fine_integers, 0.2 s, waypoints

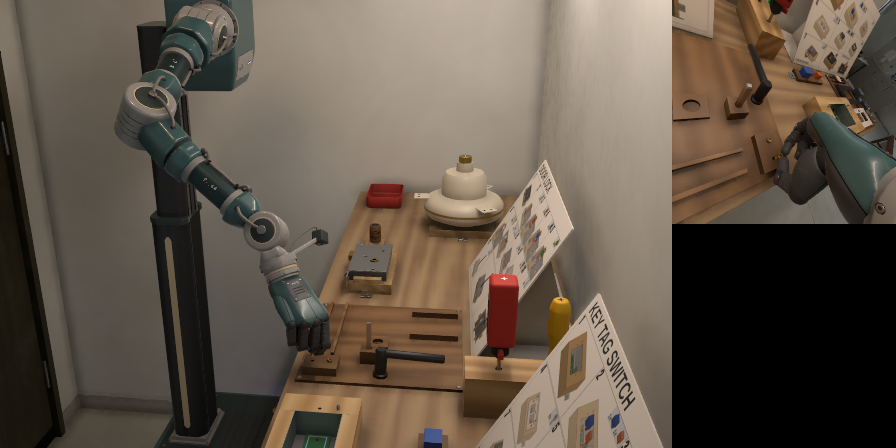R 381 -658 33, -1 1 -100, 71 -71 -2, 0, tips 17 36 106, 19 54 108, 7 44 66, -10 42 60, -21 41 54. Base. Camera 611 -1783 693, -15 93 -35, 99 15 -2
38133,-65833,3270,-28892,-12002,148,0,1733,3585,10628,1875,5400,10836,652,4408,6642,-993,4164,5975,-2120,4097,5377,0,0,0

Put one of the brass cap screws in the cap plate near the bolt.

38164,-64772,4593,-28678,-12383,115,8,1748,3852,10515,1925,5112,10690,649,4416,6666,-1002,4172,5991,-2081,4096,5372,10,1,0
